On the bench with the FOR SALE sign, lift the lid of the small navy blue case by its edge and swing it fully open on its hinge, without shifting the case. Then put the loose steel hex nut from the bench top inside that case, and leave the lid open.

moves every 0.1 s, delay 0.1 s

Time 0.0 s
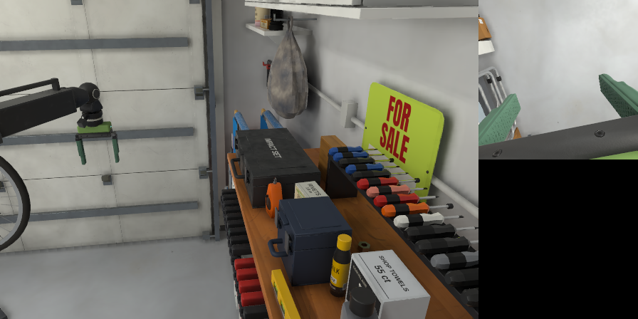C524 R368643566500600500401500487110e359576543

hold
R500497500
R500491500e500491500
R500482500e500483500
R500473500e500476500
R500466500e500472500
R500464500e500471500
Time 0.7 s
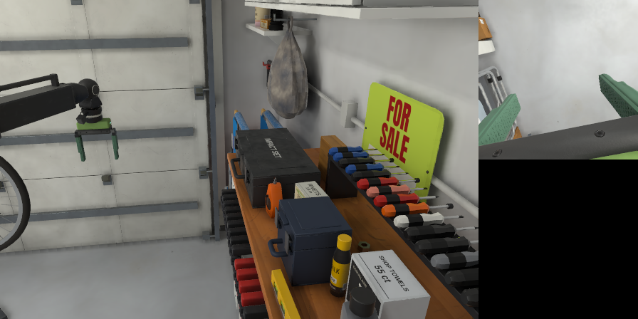C524 R368639566500600500401500487110e359572543

R500464500e500471500
R500464500e500471500
R500466500e500471500
R500472500e500472500
hold
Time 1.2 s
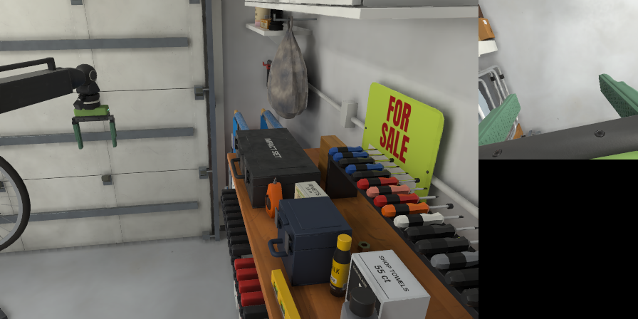C524 R368627566500600500401500487110e359559543

hold
hold
hold
R516500492503514499460
R532499484506528498460
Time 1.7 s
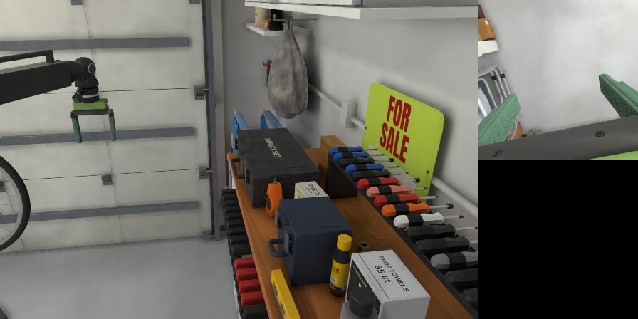C524 R369622566500600500401500488110e359555543

R546498476509540498460
R550498473510543498460
R552497472511544499460
R553497471511544499460
R554496469511544500460
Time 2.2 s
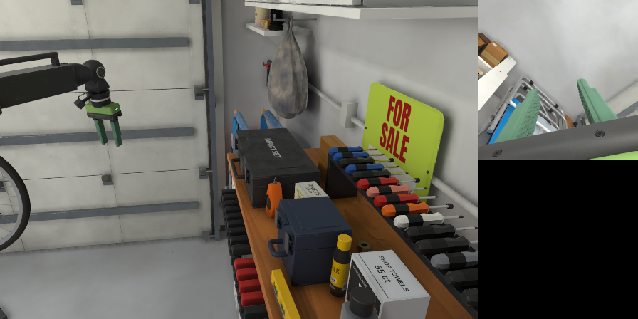C524 R387621556506599512409500542045e370555529

R554495467511544500462
R554495466511544500500
R554494465512543501500
R554494463513543501500
R554494461514543502500
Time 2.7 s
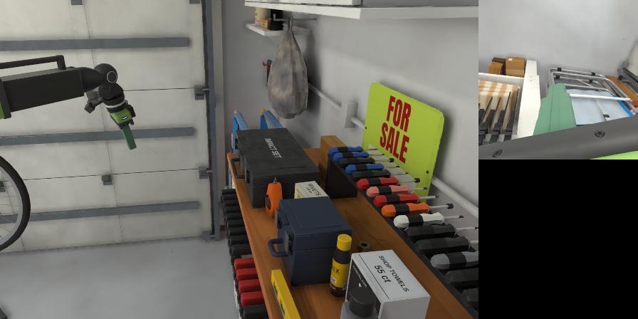C524 R410619543515597521452488587000e383554510

R554493459514543502500
R554493457514543502500
R554492455515543503500
R554491454516543503500
R554490452516542503500
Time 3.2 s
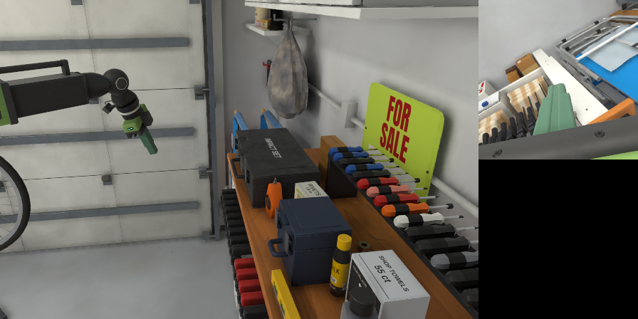C524 R432616525527592528511468594000e395555491

R553490450517542503500
R552490447517542503500
R552490445518542503500
R551489443519541503500
R550488441520541502500
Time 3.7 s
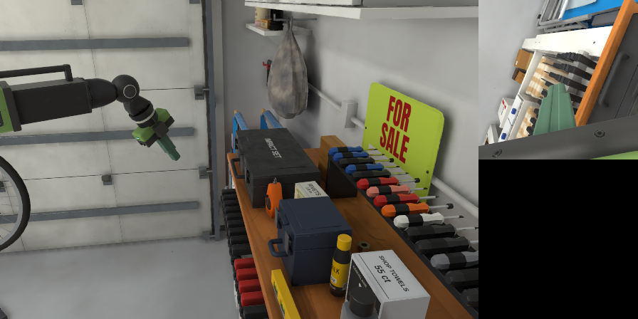C524 R452613506539587530558451565000e405555471

R549488439520540502500
R549487437521540502500
R548487435522540502500
R547487433522540502500
R545487432523539501500
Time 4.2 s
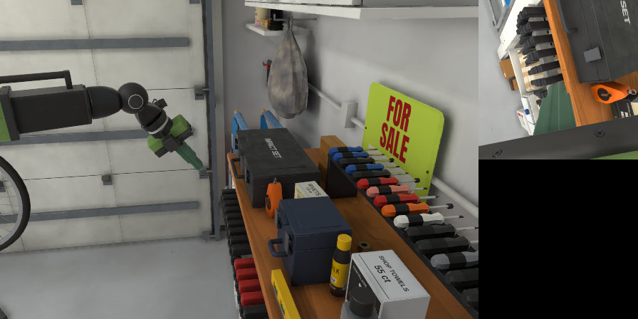C524 R474608478554579528583444500000e414555450

R544487430523538501500
R543486429524537500500
R541486428524537500500
R540486428524536499500
R539487428524535499500
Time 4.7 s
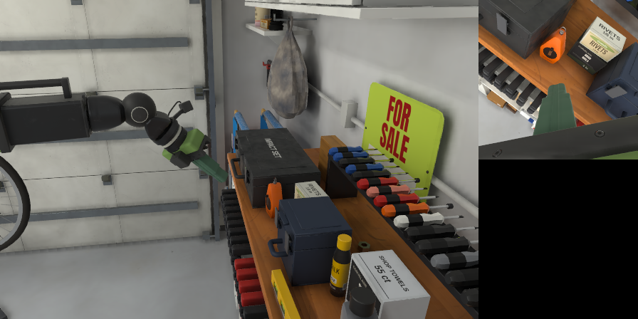C524 R492603448566571522567456440000e423555429

R538488431523532499500
R536489436522529498500
R532490444519526498500
R528491453516522498500
R519494469511515499500
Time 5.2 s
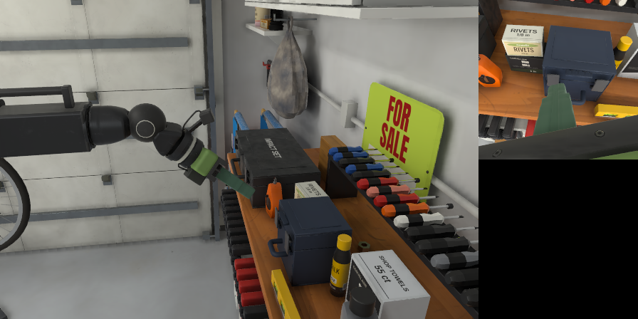C524 R506598423574565514536478409000e431555410

R511497483
hold
hold
hold
R506508512497498504500
R513516522495497509500
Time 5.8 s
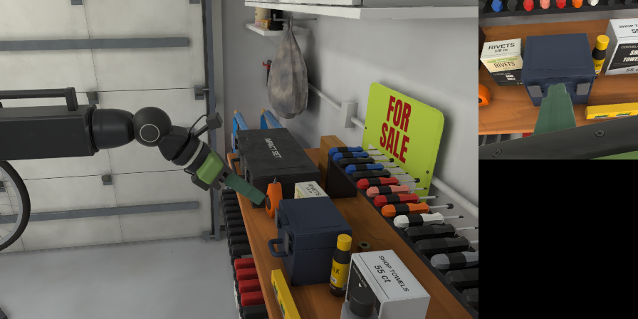C524 R511597415577563510524487404000e434555405

R518523530493496513500
R519526530494496515500
R515526525495497516500
R511524520496498516500
R508520512497499514500
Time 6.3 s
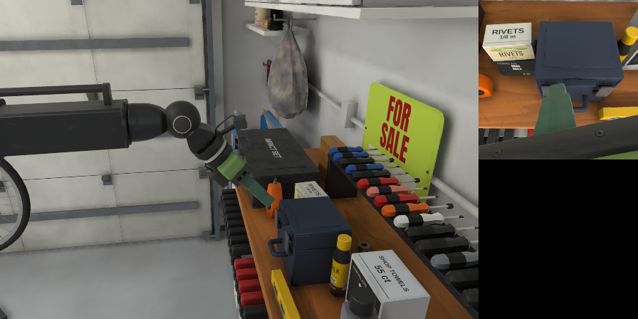C524 R517605425565576508531484406000e449555415

R505516506498499512500
R503512502499500510500
R501509501500500508500
R501506500
R500504500500500504500
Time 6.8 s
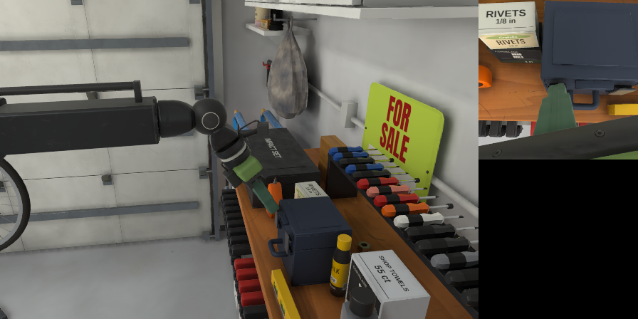C524 R519612428551586506534487407000e460555419

R499503500
R498503500
R497503500
R496503500
R495503499499500502500
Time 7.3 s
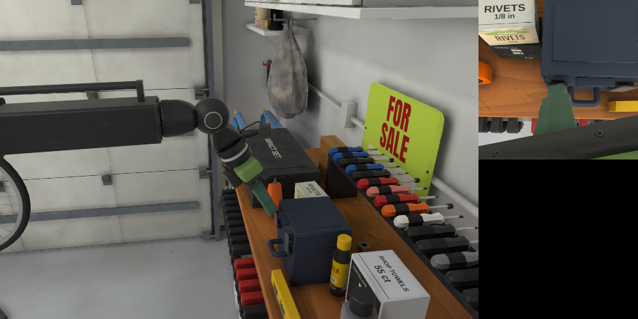C524 R518613428549587507534488407000e461555419

R494502498500500501500
R492497489501502497500
R492491478503503493500
R495488466504505491500
R500487459505506491500
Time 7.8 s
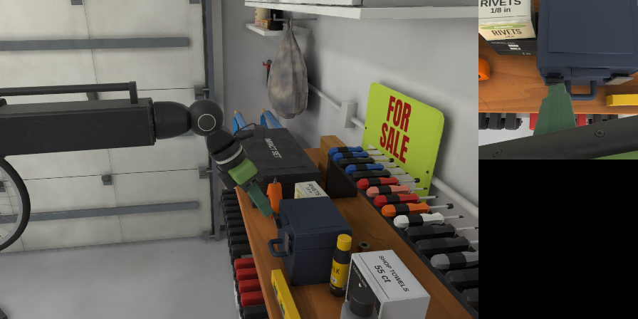C524 R515612425550586507533488406000e457555416

R508490456505507493500
R513492456505507495500
R517497464504506499500
R519503474503504503500
R516508486501502506500
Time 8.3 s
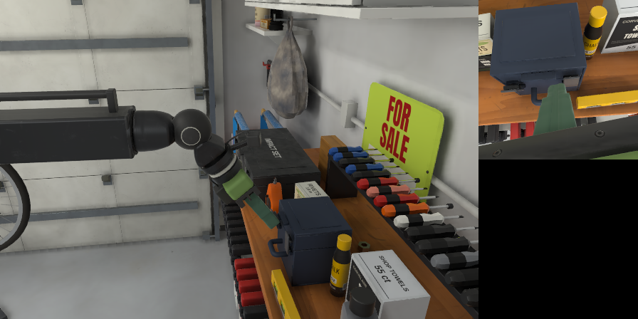C524 R518609408559581508523492403000e454555401

R510510494499501508500
R504509499498500508500
R501508501498500507500
R500506501499500505500
hold
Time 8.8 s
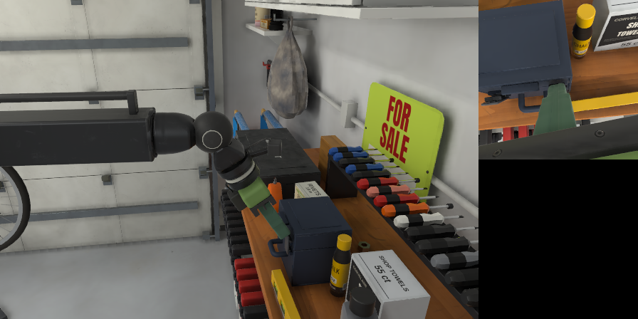C524 R522612404551586506522494403000e463554399

R499503500500500502500
R499503500
R497503500
R496503500
R494503499499500502500
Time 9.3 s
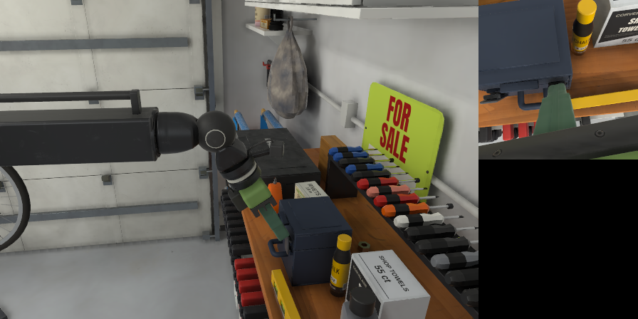C524 R522613404549587506522495403000e464555399

R493502499500500501500
R494495494501501496500
R498487488504502490500
R509480482506504486500
R521476478507505484500
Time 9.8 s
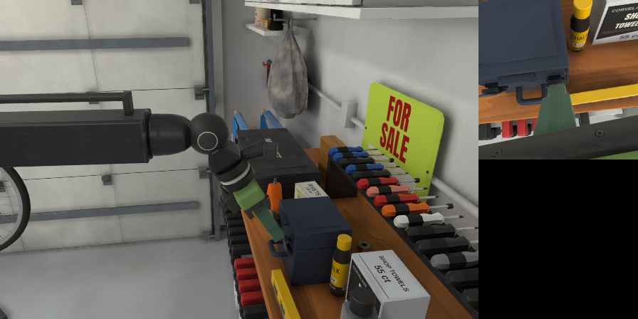C524 R519612403552585507521495402000e459555397

R533475475507504483500
R536474475506502484500
R527480480504500488500
hold
R505495496500500497500
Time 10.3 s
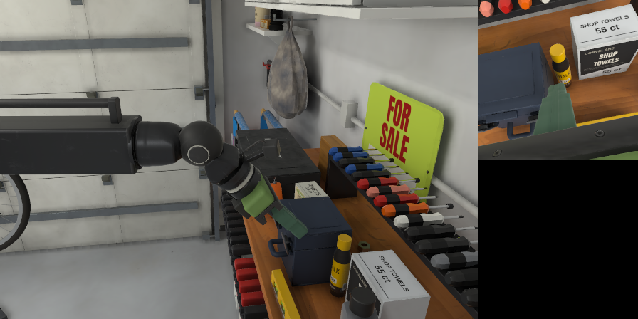C524 R530603393569572512516500401000e459555386

hold
hold
hold
R513502503500500501533
R526504504500500503500
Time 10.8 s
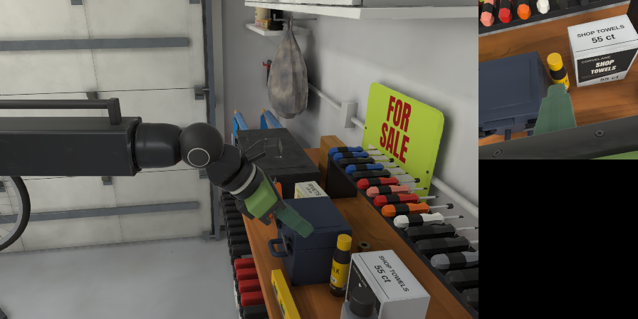C524 R531601392571570512516500401000e459555385

R535506505500500504500
R536508504499500505500
R532508504499500505500
R528509504499500506500
R523511504499500507500
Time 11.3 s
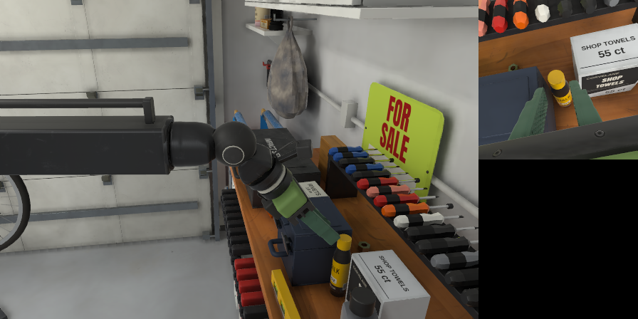C524 R542604393567573511516500401033e474555386

R519512504498500508500
R515512503498500509500
R511511502498500508500
R507508502499500506500
hold
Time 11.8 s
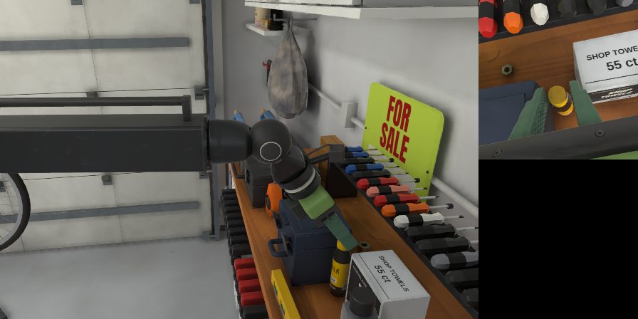C524 R551609395558581510517500401033e488554388

hold
hold
R500500500500500500467
hold
hold
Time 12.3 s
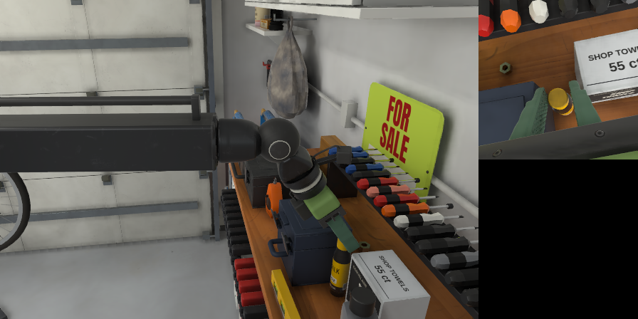C524 R552610395556583509517500401025e490554389

hold
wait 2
R500499500500500498500
R497490499501500492500
R494478498502500485500
R494467498504500480500
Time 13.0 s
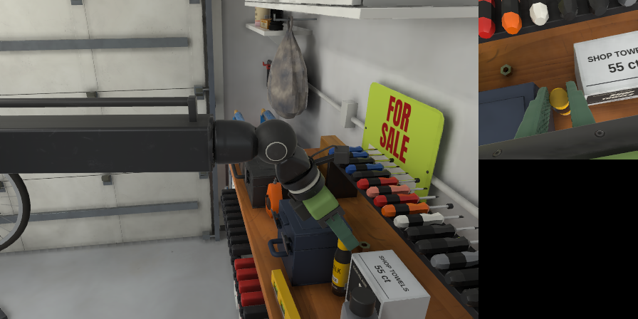C524 R552608395559580510517500401024e489555389

R500462499504500478500
R516466501504500481500
R530472504502500484500
R536480516502498489500
R531485529501497492500
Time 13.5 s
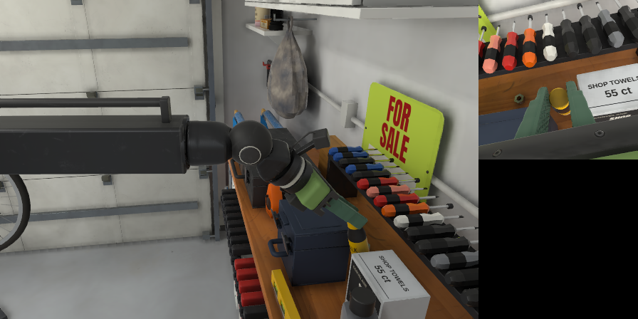C524 R557596395578561513517500401024e479554386

R518490544501495495500
R504494555501494497500
R495497562500493499500
R492499565500493499500
R492500566500493500500
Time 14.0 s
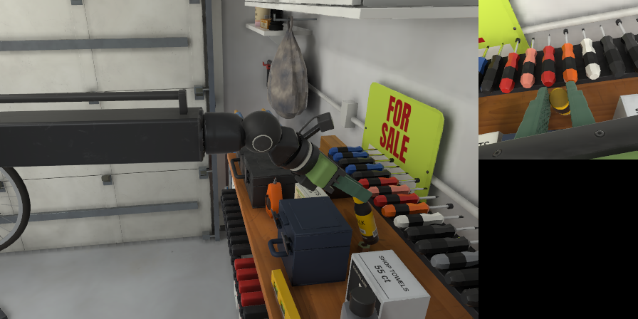C524 R562593415580557520524500403024e484554398

R493500566500493500500
R496500563501493500500
R500499556500494500500
R501499540
hold
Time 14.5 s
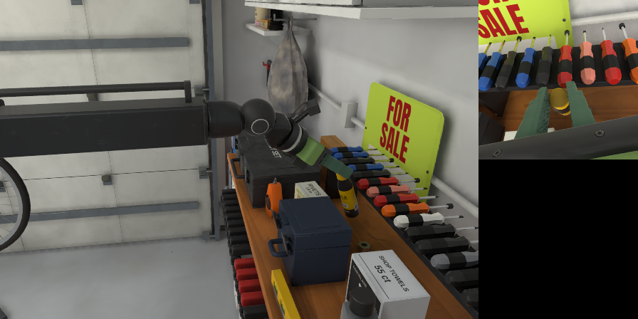C524 R560593440578557527533500405024e483554417

hold
hold
hold
R500500500
R500504500e500505498
R500512500e500513498
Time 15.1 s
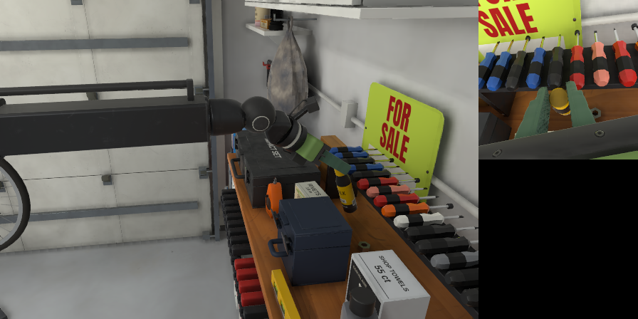C524 R561593444578557528534500406024e484554421

R500522500e501521499
R500530500e502527499
R500534500e503529500
R500533500e502529500
R500528500e500529499
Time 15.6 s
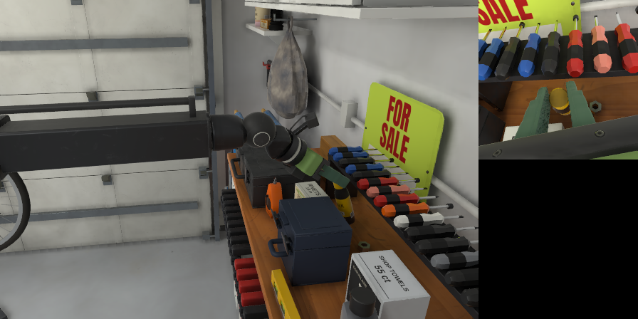C524 R561601443577558527534500406024e484562421

R500520500e498524498
hold
hold
hold
hold
R505499495
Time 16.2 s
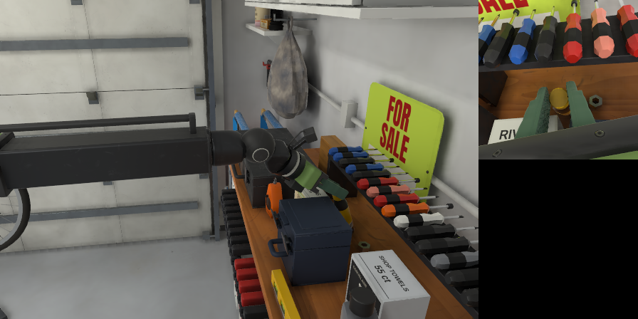C524 R561609443577557528534500406024e484571421

R511499490500501500500
R517499485
R519499484501502500500
R513499487
R505499489500502499500
